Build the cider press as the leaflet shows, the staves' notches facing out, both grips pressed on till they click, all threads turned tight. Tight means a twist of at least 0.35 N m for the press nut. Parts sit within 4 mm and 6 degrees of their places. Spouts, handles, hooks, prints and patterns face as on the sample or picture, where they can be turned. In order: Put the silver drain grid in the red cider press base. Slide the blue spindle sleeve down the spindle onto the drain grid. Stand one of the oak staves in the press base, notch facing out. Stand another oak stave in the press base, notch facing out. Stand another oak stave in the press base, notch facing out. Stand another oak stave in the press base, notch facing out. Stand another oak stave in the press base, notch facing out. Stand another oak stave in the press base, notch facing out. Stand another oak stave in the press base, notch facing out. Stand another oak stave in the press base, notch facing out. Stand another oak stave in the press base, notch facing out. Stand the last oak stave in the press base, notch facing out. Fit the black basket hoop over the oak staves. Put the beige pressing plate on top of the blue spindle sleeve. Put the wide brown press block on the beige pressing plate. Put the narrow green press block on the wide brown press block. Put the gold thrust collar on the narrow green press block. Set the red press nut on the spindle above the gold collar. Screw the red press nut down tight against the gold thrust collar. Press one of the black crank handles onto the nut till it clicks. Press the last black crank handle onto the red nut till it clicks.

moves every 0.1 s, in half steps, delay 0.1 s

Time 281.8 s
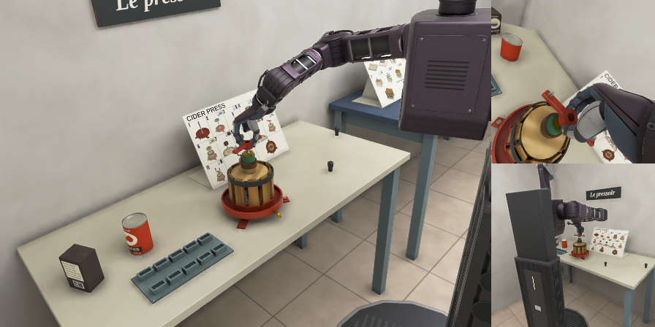C528 R492613496499600500413499550022t511520604i520554605m505553605r491536547l482535543e561562533

Rt500496500i500505500m500506500
Rt501493500i500510500m500511500r500500503l501498502
Ri500507500m500508500r501498505l501498503
R501498496t501498500r501497505l500499504
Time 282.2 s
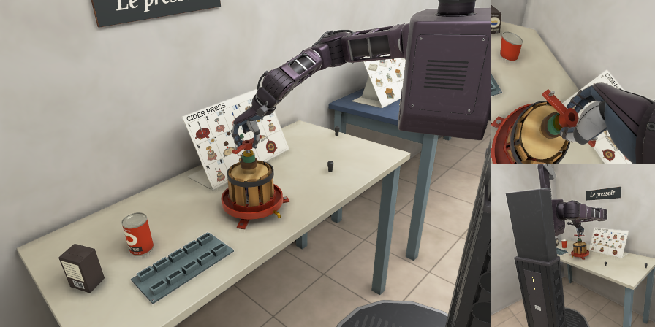C528 R492614496500600500413500550035t511515604i520562605m505562605r491536548l482534544e560561533

Rm501501500r500499504l500499503
Rt501501500r500501503
Rr500500503l500500501
Rr500500502l500500501
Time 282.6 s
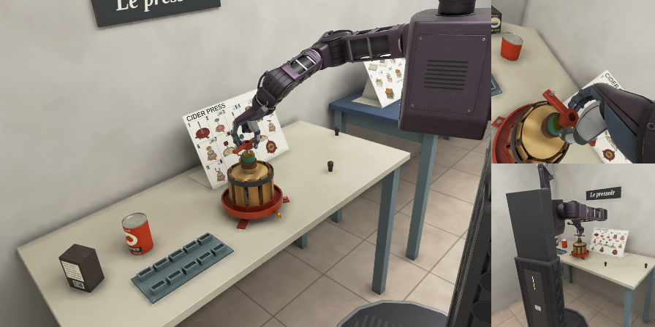C528 R492614496500600500413500550038t512514604i520564605m505564605r492535553l482533548e560561533

Rl500500501
Rr500500501l500500501
Rl501500501
Rl501500501
R499498496502500504500t500488500i500512500m500513500e498492500
R499494494505500511500t500477499i500524499m500524500l500500501e496482501
R499490492510500517500t500478499i500522499m500523500e492476497
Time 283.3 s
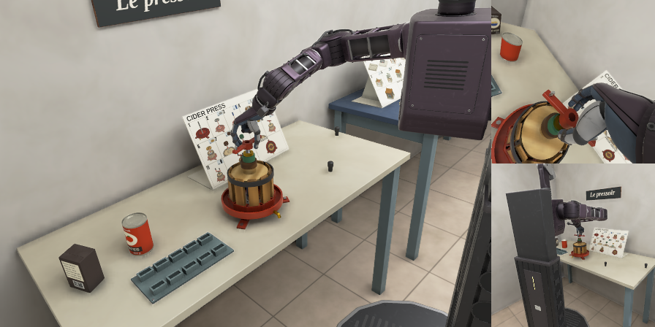C528 R492614496498600501413498550050t512508604i520571606m506571605r492534556l482533549e560561533

R499490492512500519500e492476497
R499490492513500521500e489472495
R497490494513500521500e487474492
R497490492513500521500e485468490
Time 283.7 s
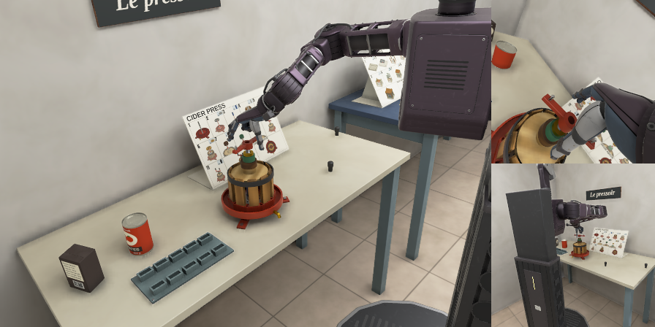C528 R491612495484598509415482549081t512490603i520589604m506589605r492534556l482533550e559556532

R499492492510500519500e480462482
R499492492510500519500
R499490492513500521500
R499492492513500521500e452408440
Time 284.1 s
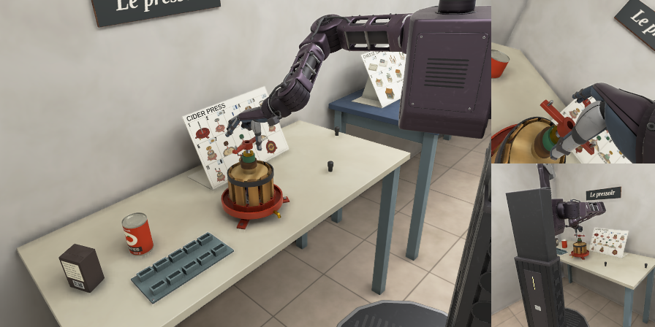C528 R491610494471594516418467547081t512490603i520589604m506589605r492534556l482533550e555550530

R497490492513502521500e445396418
R483492492510502515500e456428421
R460496485e472484451
R443498493e486518482
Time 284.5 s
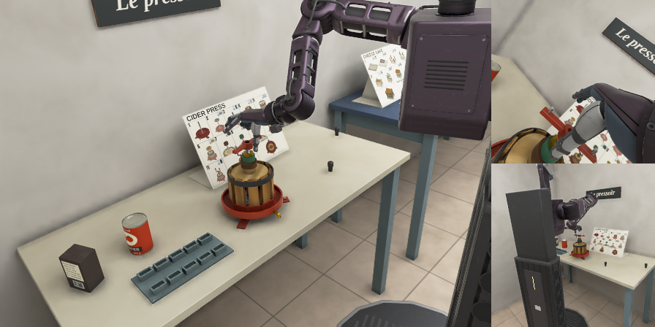C528 R488608493459588523423453544081t512490603i520589604m506589605r492534556l482533550e546534517

R437500508500500500500e499534508
R445500529500496500500e514542532
R460500547500488500500e531540555
R482500561500482502500t501503501e542528563
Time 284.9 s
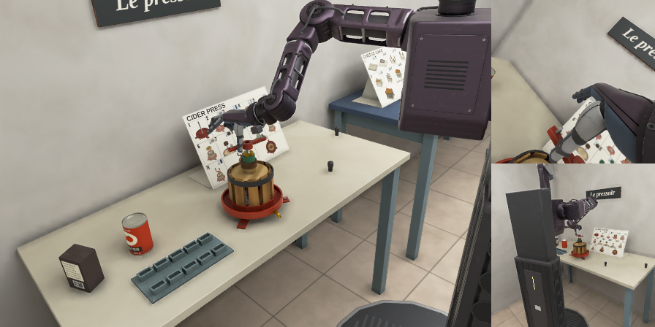C528 R476608495460589522422454543081t513487602i520589604m506589605r492534556l482533550e546539517

R506500564500480502500t500504501e555524572
R531500553500480502500t498504501e566518574
R553500536500480500500t497503501e572520572
R564502510500478500500t496501500e568520562
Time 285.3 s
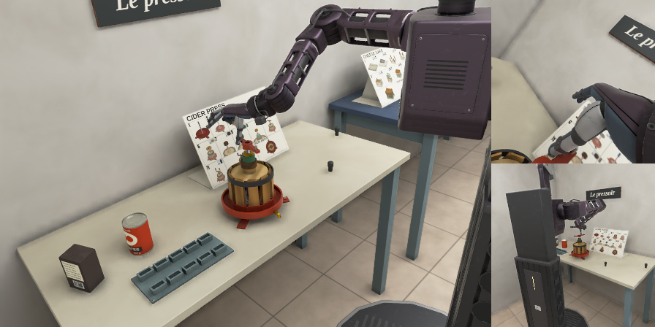C528 R478608507456588517418453532081t516491604i520589604m506589605r492534556l482533550e555544530

R569500485500478500500t495499500
R557500460500480500500t496497499
R543502438500480500500t498495498e505502505
R519500427500480500500t500494498e485502490
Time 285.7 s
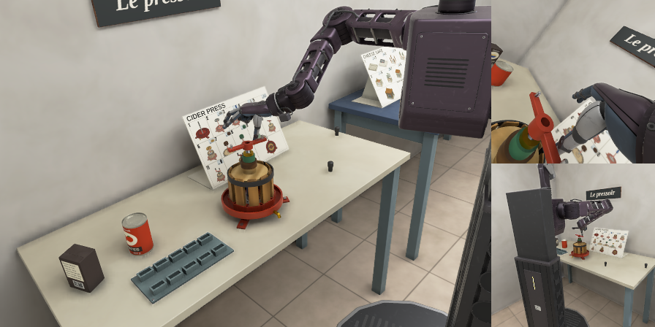C528 R490609503455588511414453520081t510494604i520589604m506589605r492534556l482533550e566546539

R494500424500480500500t502494498e469502476
R469500433500480500500t504495499e464500472
R449500446500480500500t505497499e462500469
R438500470500480500500t506500500e473500477
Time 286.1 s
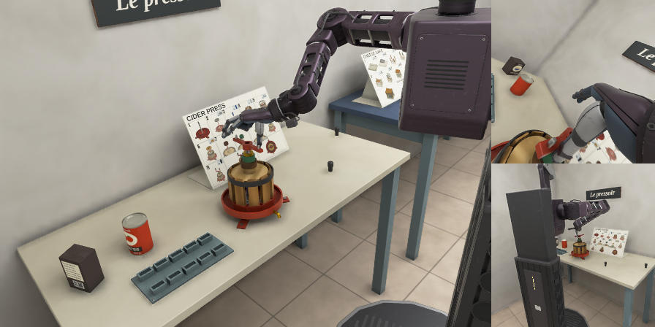C528 R487609490453588504412453508081t509486602i520589604m506589605r492534556l482533550e561547535

R433500496498480500500t505503501e484500486
R442500521498480500500t504506502e498498498
R457498544500480502500t502507503e512502513
R479498555500480502500t500507503e527504525
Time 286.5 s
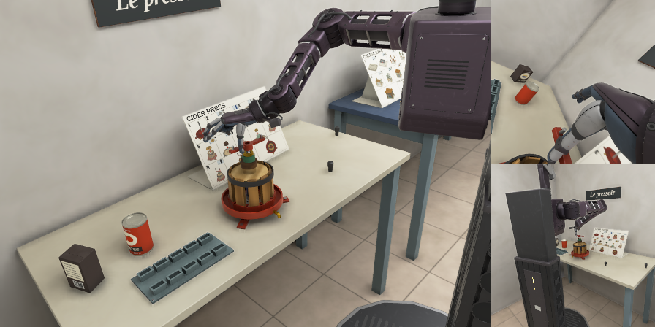C528 R475609489454589497412454496081t516485601i520589604m506589605r492534556l482533550e557546532

R504500562500480502500t497506503
R529500553500480500500
R551500540500480500500t494501500
R567500516500480500500t494498499
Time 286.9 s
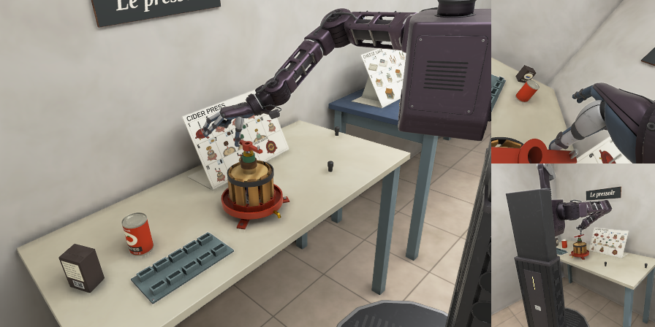C528 R476609500454588491413453483081t516495605i520589604m506589605r492534556l482533550e564548538

R571500491500480500500t495495498
R564502464500480500500t497493498
R549502443500480500500t500493498
R527500430500480500500t502494498e491500495
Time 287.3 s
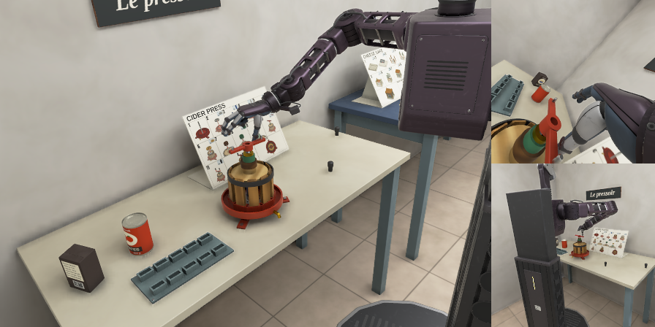C528 R489610498456588485416453472081t508492604i520589604m506589605r492534556l482533550e575549545

R502500423500480500500t504495499e467498482
R477500428500478500500t505497499e454502474
R456502443500480500500t506499500
R443500467500480500500t505502501
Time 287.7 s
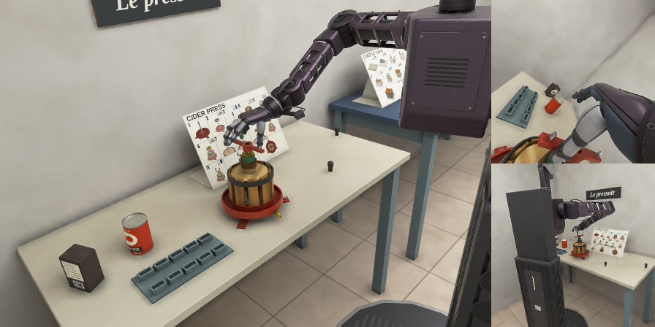C528 R489610484458588479421453460081t511485601i520589604m506589605r492534556l482533550e570549542

R436498492500480500500t504504502
R442498517500480500500t501505502
R455500540500480500500t499507502
R477500555500482502500t497507502
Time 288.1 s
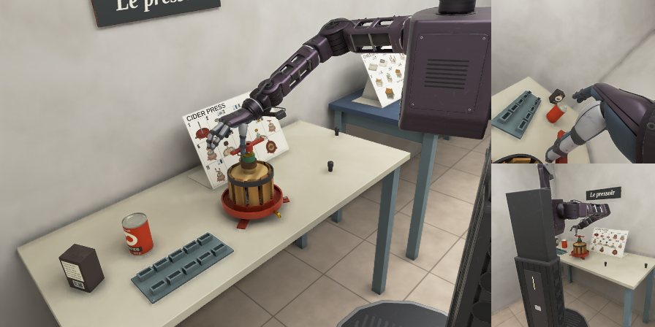C528 R477610483462589473428454449081t518486602i520589604m506589605r492534556l482533550e563554537

R502500564500482502500
R529500557500480502500e537530522
R552500544500480500500t495499500
R567502522500480500500t495497499
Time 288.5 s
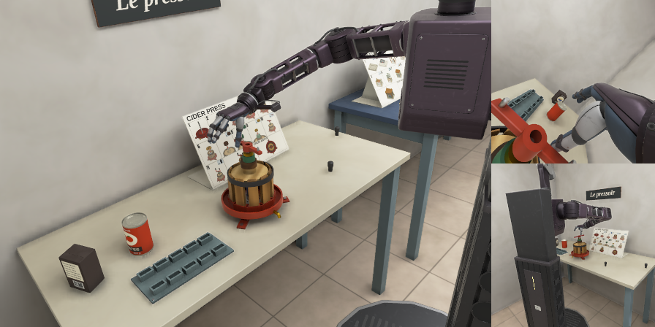C528 R479610495466588468435453440081t515495605i520589604m506589605r492534556l482533550e567560538

R572500497500480500500t496496498
R567500469500478500500t499496498
R556500447500478498500t502496498
R534500431500480500500t503496499
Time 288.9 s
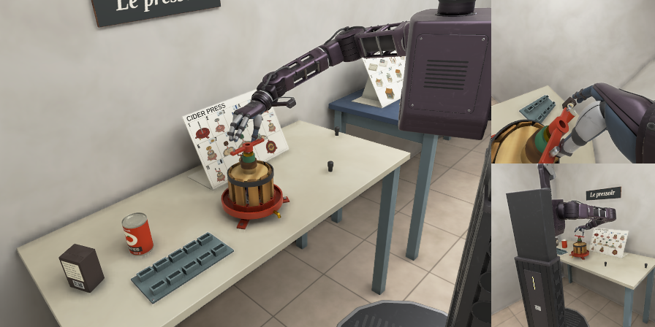C528 R492610494470588464445453431081t508493603i520589604m506589605r492534556l482533550e576561544

R509500426500480500500t505498500
R485500431500480500500t506501501
R462500442500480498500t505503501
R447500464500482500500t504505501
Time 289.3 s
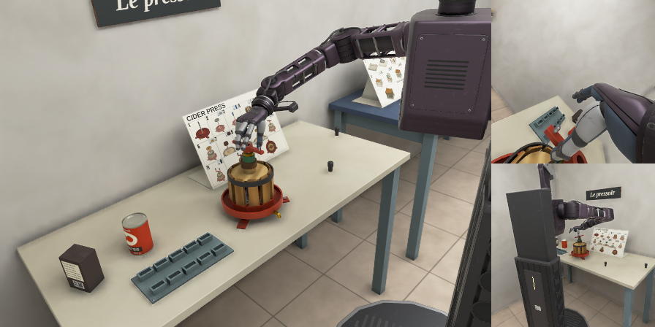C528 R494611480476588460455453424081t513489602i520589604m506589605r492534556l482533550e571561541

R438500490500480500500t501505501
R441500516500480500500
R454500538500480500500t497503501
R475500554500486502500t496502501
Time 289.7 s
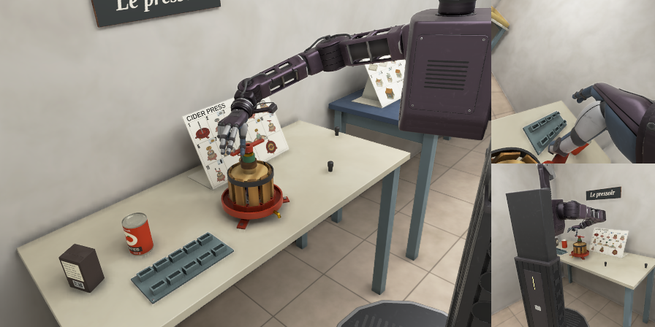C528 R482611479483588457466453419081t518494603i520589604m506589605r492534556l482533550e559564531

R496500565t495500500
R520502564t495498499
R543502553500500500500t496497499
R545500535
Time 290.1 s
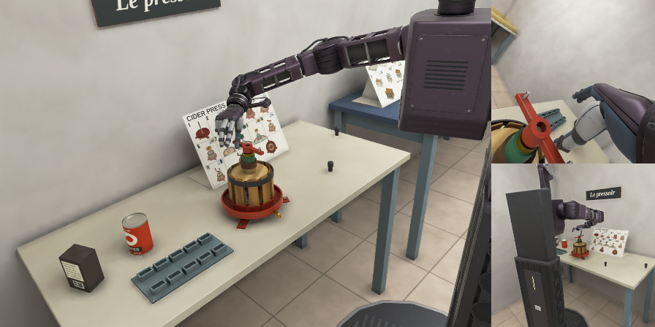C528 R483611492484588456470453417079t512498604i520589604m506589605r492534556l482533550e556565528

R528498515
R508498501t501497499
Rt502498499
hold
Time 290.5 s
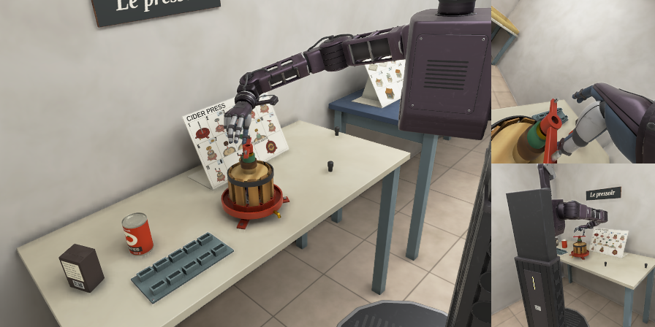C528 R487611495484588456470453417081t510495604i520589604m506589605r492534556l482533550e562565533

Rt503499500
hold
Rt504499501
hold
Rt504499500
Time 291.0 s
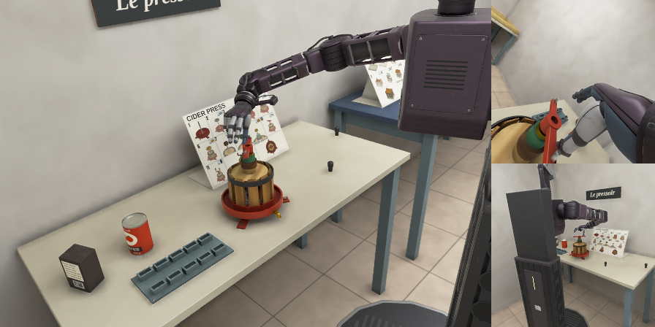C528 R487611495484588456470453417081t512495603i520589604m506589605r492534556l482533550e561565533

hold
Rt503499499
hold
Rt503499500
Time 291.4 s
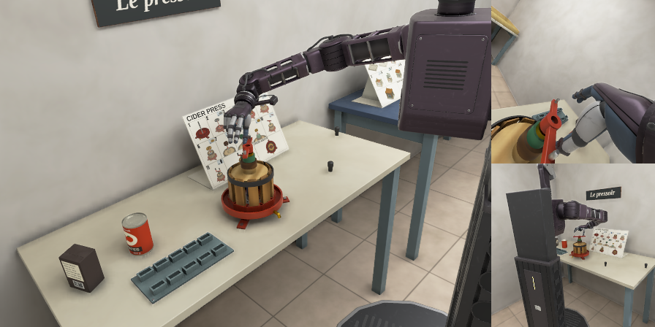C528 R487611495484588456470453417081t513494604i520589604m506589605r492534556l482533550e561564533

hold
hold
hold
Rt502500500
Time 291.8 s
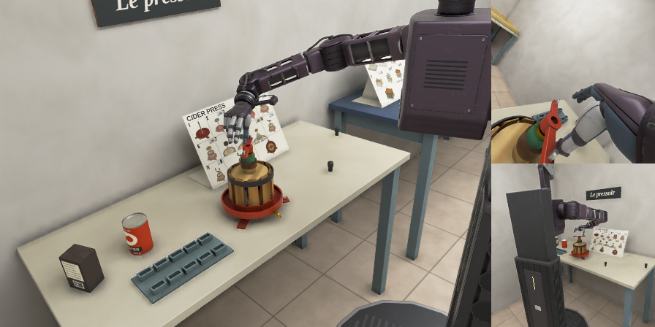C528 R487611495484588456470453417081t514494603i520589604m506589605r492534556l482533550e561565533

hold
hold
Rt501500500
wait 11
Rt501500500
hold
hold
hold
hold
hold
hold
hold
hold
hold
Rt501500500
hold
hold
Rt500499500
Rt500499500
hold
R519500494
R543502487
R555502473
R553500457t504500500
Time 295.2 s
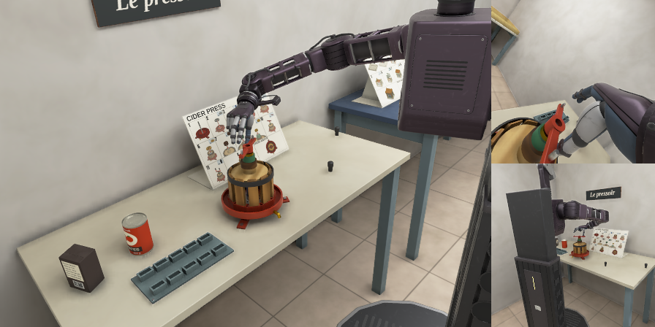C528 R491611494484588456470453417081t511493603i520589604m506589605r492534556l482533550e565564536

R533500443
R512500434t505501500
R488500435
R468500442
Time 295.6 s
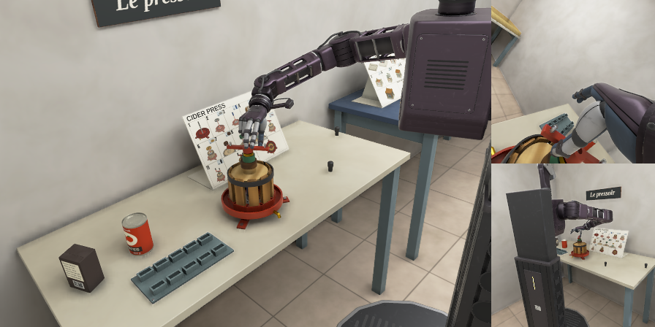C528 R498611485484588456470453417081t513492603i520589604m506589605r492534556l482533550e570563540

R451500460t500502501
R439500478
R436500502t498502501
R436500522t497502500
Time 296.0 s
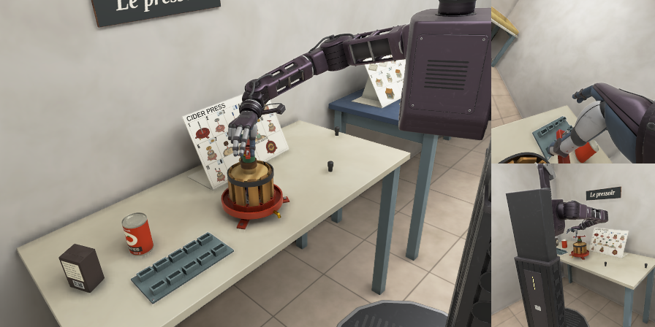C528 R489612476484588456470453417081t517492603i520589604m506589605r492534556l482533550e561565533

R448498547t495501500
R462500565t495500499
R491500576t495499499
R522500576t496499499
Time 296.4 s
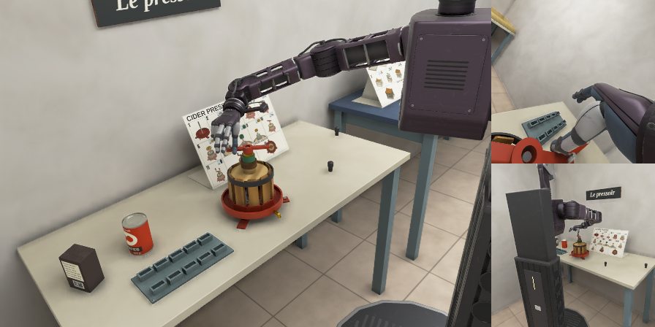C528 R478611484484588455470453417081t515496604i520589604m506589605r492534556l482533550e553566524

R529498557
R518498528t498498500
hold
Rt501499500
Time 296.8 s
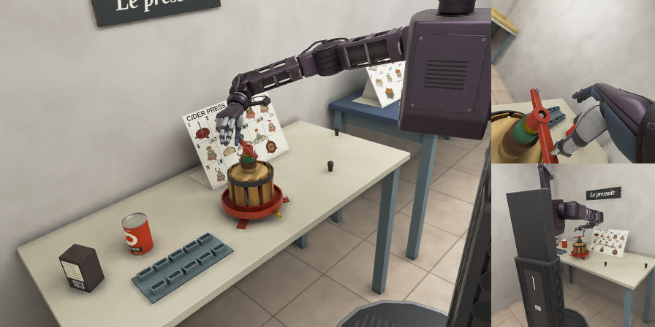C528 R482611496484588455470453417081t511496603i520589604m506589605r492534556l482533550e556566527

R501500496t501497500
Rt502495500
hold
Rt502496499
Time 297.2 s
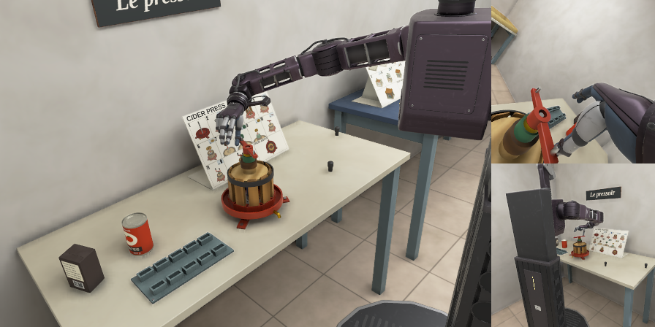C528 R482612496484588456470453417081t511493604i520589604m506589605r492534556l482533550e556566527

Rt502497499
R517498504t502498499
R536498512t502498500
R542498511t503499500
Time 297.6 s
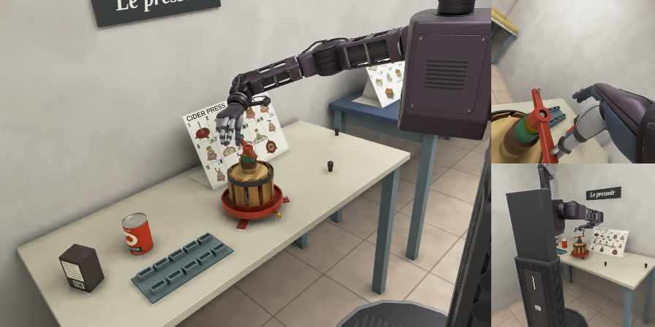C528 R482612496484588456470453417081t511489603i520589604m506589605r492534556l482533550e557566528

R535498506
R520498499
hold
hold
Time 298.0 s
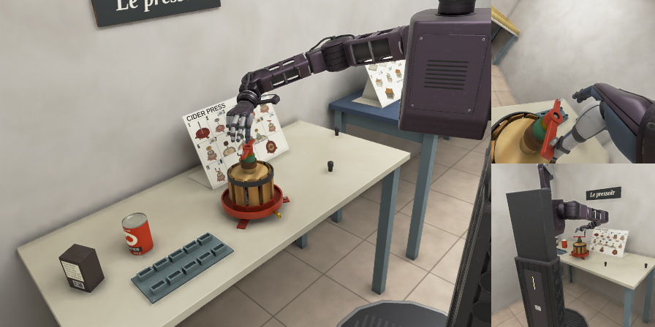C528 R489611498484588456470453417081t513489603i520589604m506589605r492534556l482533550e563565534

hold
R515500494
R527500491t502500500
R529500490
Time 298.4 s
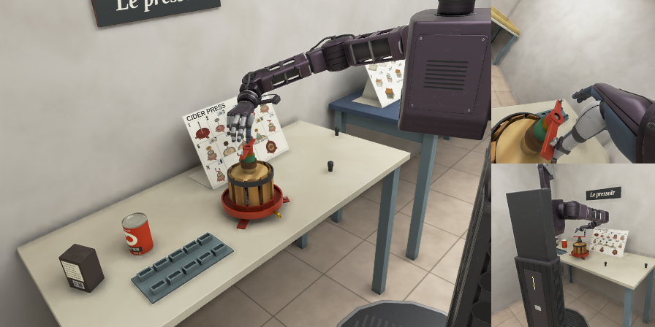C528 R490612498484588456470453417081t513489603i520589604m506589605r492534556l482533550e564565535

R519498492
R509498495
hold
Rt502501500
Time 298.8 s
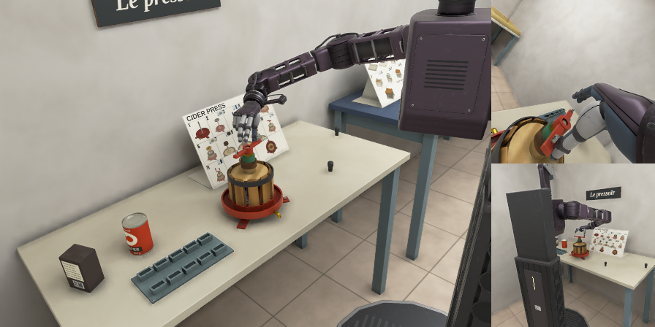C528 R494612497484588456470453417081t512489603i520589604m506589605r492534556l482533550e568565538

hold
hold
R513500490
R522500483t503502501
R524498481t504502500
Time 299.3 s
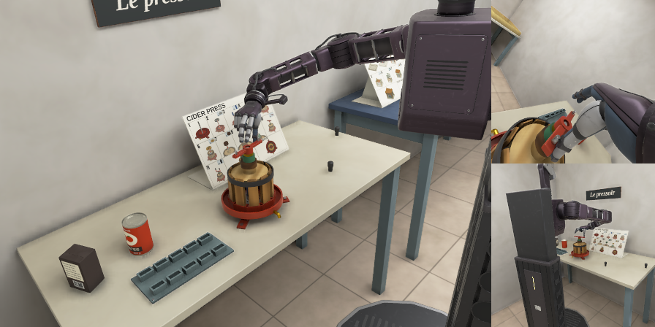C528 R495612496484588456470453417081t511489602i520589604m506589605r492534556l482533550e569565539

R516498484t504500500
R509498489t505499499
Rt506498499
Rt507498499
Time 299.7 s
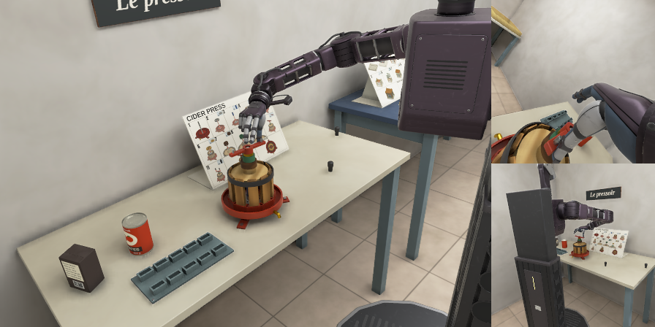C528 R498611494484588456470453417081t509487601i520589604m506589605r492534556l482533550e572564541

Rt507499500
Rt507499500
R507500491
R514500480
R517500474t506501501
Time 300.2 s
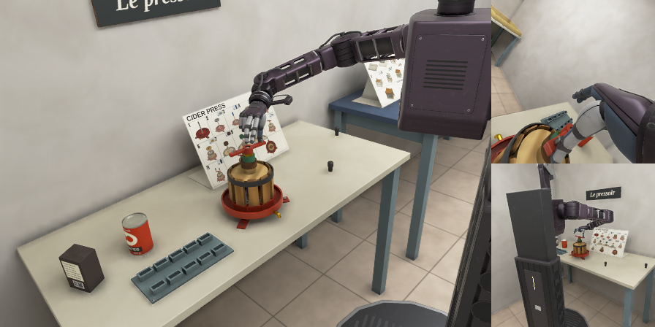C528 R498611494484588456470453417081t510484599i520589604m506589605r492534556l482533550e572564541

R515500476
R510502481
R506502485
hold
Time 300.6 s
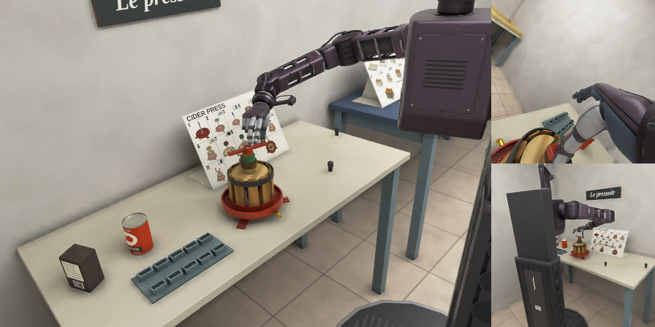C528 R500611491484588456470453417081t508479596i520589604m506589605r492534556l482533550e573563542

hold
hold
R499502494
R496502501
R495494507
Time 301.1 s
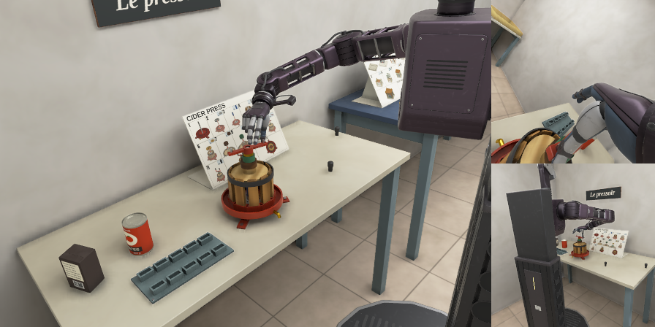C528 R500611491484589456470453417081t509479597i520589604m506589605r492534556l482533550e573563542

R493482509
R495464505
R496450502
R500452500t498503503
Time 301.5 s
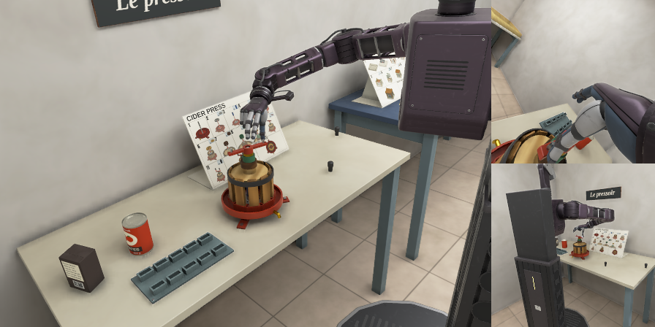C528 R499607493484588456470453417081t516484600i520589604m506589605r492534556l482533550e573562542

R500462498t497504503
R500480498t497504502
hold
hold
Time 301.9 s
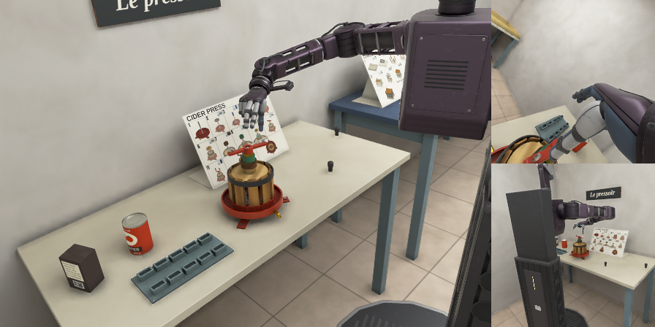C528 R499600493484588456470453417081t513488603i520589604m506589605r492534556l482533550e573558543

R509500505t499508502i500495501m500494500
R518502514502500500500t500514502i500488501m500488500
R536512530504504498500i500487500m500488500
R552522542508506497500i500489499m500488500
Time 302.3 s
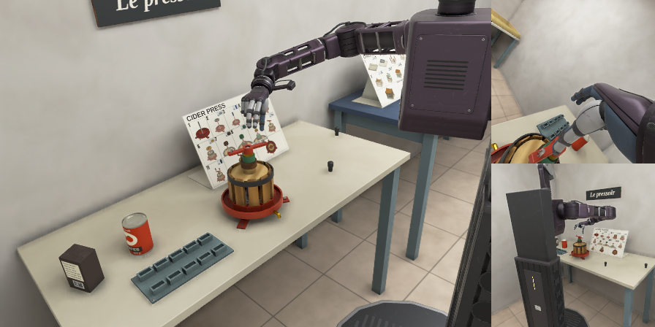C528 R501601495484589456470453417071t513497605i520580606m506581605r492534556l482533550e575558544

R567536550511510495500t500504499i500489500m500488500
R575548553515512494500t499503498i500488500m500488500
R579554552517514492500t499508499i500494500m500493500
R581558552517516492500t500510500i500495500m500495500
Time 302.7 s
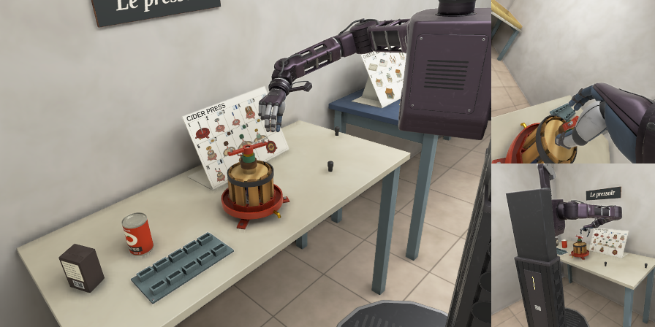C528 R514609506484592465462462416049t513505605i520566605m506567605r492534556l482533550e588557550

R581558552517516490500t500505500i500497500e574494515
R581560554517516490500t501517497i499489498m499489497r500500498l500501498e574492511
R579558552517516490500t500501500i500499500m500499500r500499500l500501500e569492507
R579558552517516490500t501516497i499493499m500492498r500500499l500500499
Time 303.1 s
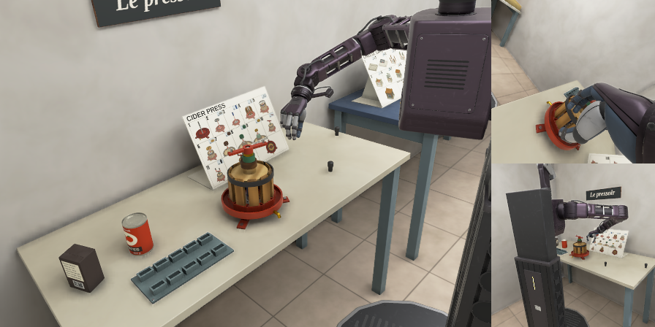C528 R531621518487597478450474417028t513518604i520558604m505559604r492534555l482533549e603556553

R577560553517516490500t500496501i500505501m500504501r500500501l500500501
R575562551515514488500m500503501
R573568549515514488500
R571568549515514488500
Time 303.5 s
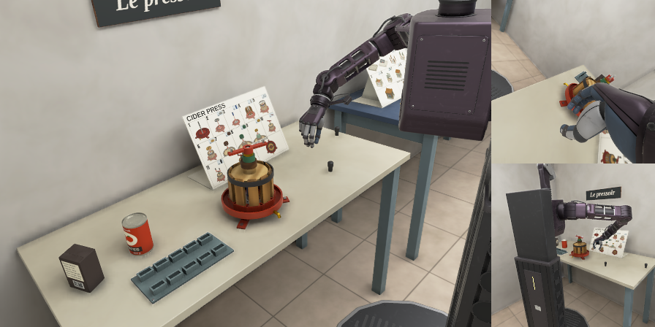C528 R546634530492599489440486421031t513518604i520561605m505562605r492534555l482533550e615557553

R566568546513514488500
R558566543511514491500
R542554531509510493500
R527540521507506495500
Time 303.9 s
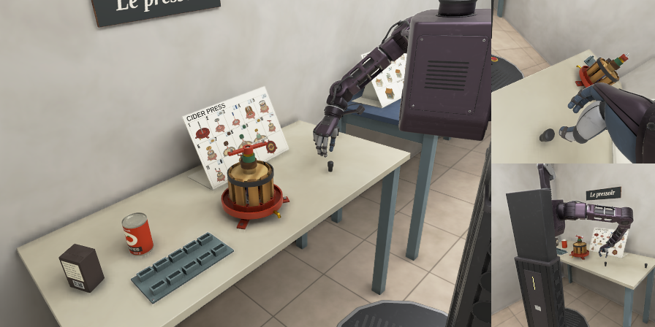C528 R559647539498600498432497427034t513516604i520562605m505562605r492534556l482533550e621559552

R513524508
R504512501
hold
hold
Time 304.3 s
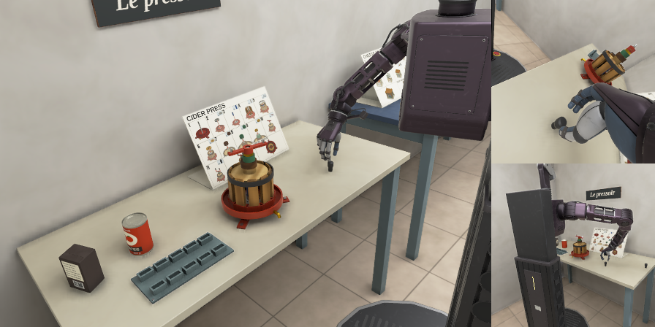C528 R562652541500600500431500428034t513516604i520562605m505562605r492534556l482533550e622561552

hold
R498506498
R498516498
R498524498
R498530500t500506500i500495500m500495500
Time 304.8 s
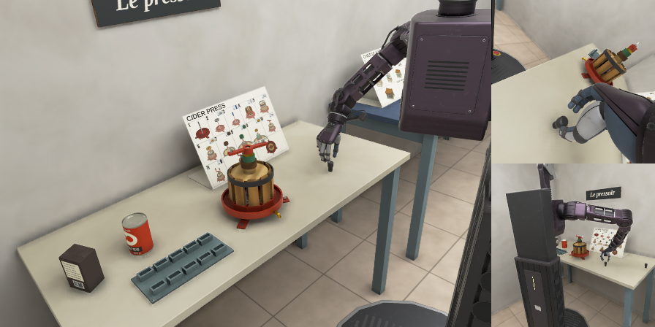C528 R562654541500600500431500428034t513516604i520562605m505562605r492534556l482533550e621562552

R498526500
R498520498i500495500m500495500
Rt500504500i500495500m500495500
R500502498t500504500i500495500m500495500
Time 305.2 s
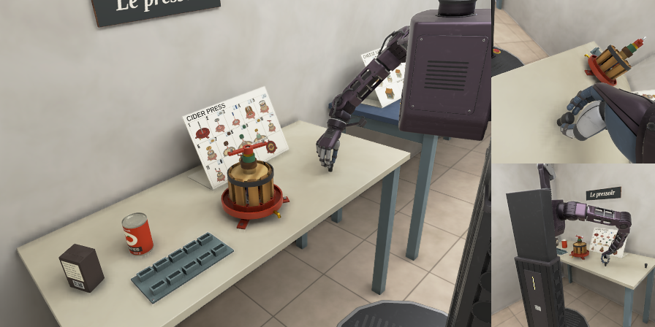C528 R561659542500600500431500428023t513522604i520557605m505557605r492534556l482533550e618566551

Rt500504500i500495500m500495500
Rt500504500i500495500m500495500
Rt500499500m500495500
Rt500504499i500498499m500498499
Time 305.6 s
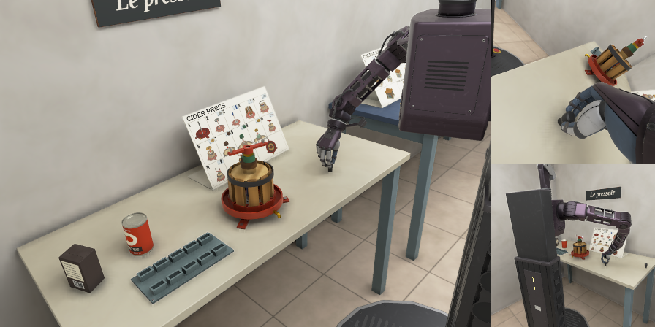C528 R561659542500600500431500428016t513524605i520552606m505552606r492534556l482533550e618566551

Rt501514496i499495498m500496497r500500498l500500499
Rt502523492i499492497m500493496l500500498
Rt502523491i498490496m499491495r500500497l501500498
Ri498489496m499489496l501500498
